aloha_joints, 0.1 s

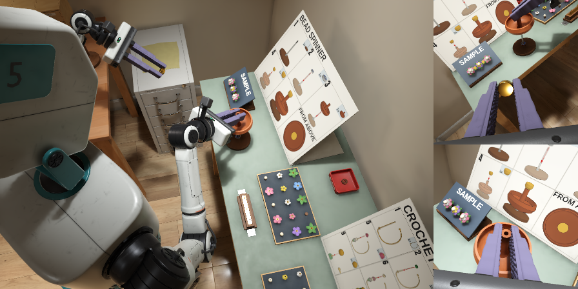R joints 20 -6 -40 114 151 88 35, 548 -38 949, 84 -5 -54, -6 -100 0, 13. L joints 24 47 1 105 -89 87 129, 496 245 1004, 35 -71 -61, -93 -33 -15, 24. Torso joints 363. Base. Camera 73 -388 1813, 35 34 -87, 64 -76 -4
[0.420, 0.813, 0.022, 1.838, -1.555, 1.517, 2.257, 0.19, 0.344, -0.106, -0.694, 1.982, 2.632, 1.535, 0.606, 0.10, 0.363, 0.000, 0.000, 0.000]

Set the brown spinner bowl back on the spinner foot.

[0.420, 0.813, 0.022, 1.837, -1.555, 1.517, 2.256, 0.00, 0.338, -0.103, -0.694, 1.977, 2.631, 1.525, 0.612, 0.00, 0.363, 0.000, 0.000, 0.000]
